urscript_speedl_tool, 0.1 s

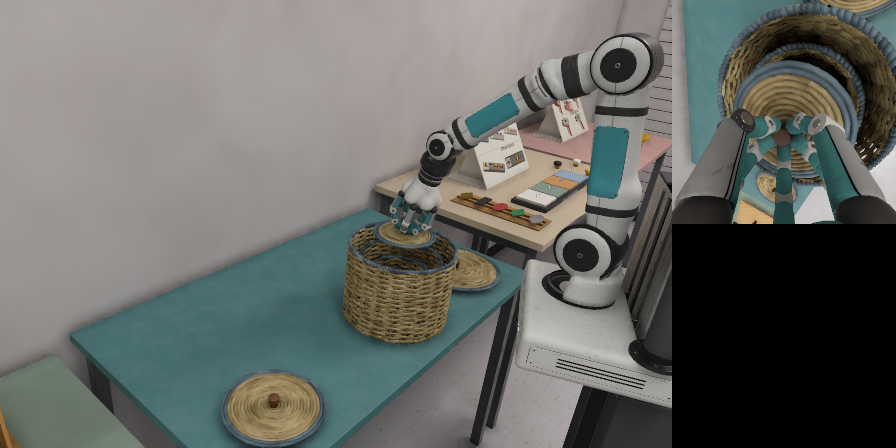R 222 589 1259, -22 95 20, 18 24 -95, 16, tips 0 -20 145, 16 -5 146, 8 12 145, -8 12 146, -17 -6 146. Base. Camera 1621, 3 43 90, 100 -7 0

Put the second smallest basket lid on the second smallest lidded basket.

speedl(in_tool([0.030, 0.034, 0.137, 0.00, 0.00, 0.00]), a=5)
rq_move(253)
set_thumb([0.000, 0.000, 0.000])
set_index([0.000, 0.000, 0.000])
set_middle([0.000, 0.000, 0.000])
set_ring([0.000, 0.000, 0.000])
set_little([0.000, 0.000, 0.000])
set_base([0.000, 0.000, 0.00])
